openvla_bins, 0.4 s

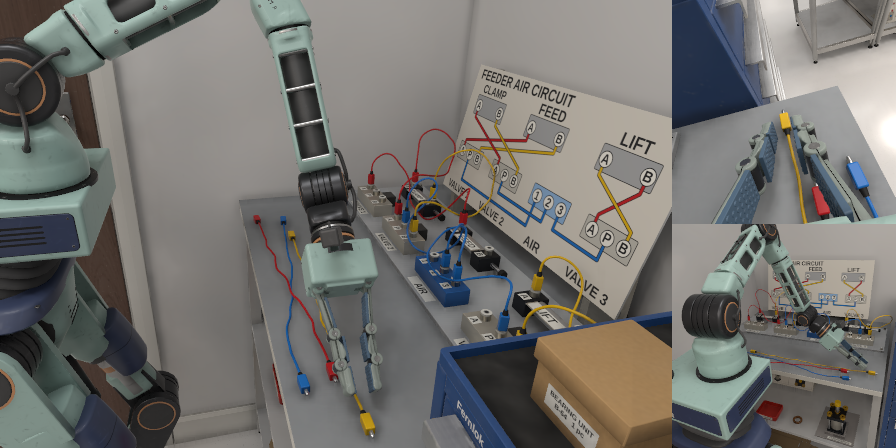R 31 197 655, 18 89 -43, -97 8 -24, 21. Base. Camera 504, 2 -90 -43

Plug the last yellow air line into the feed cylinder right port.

133 155 115 128 128 128 39 128 128 128
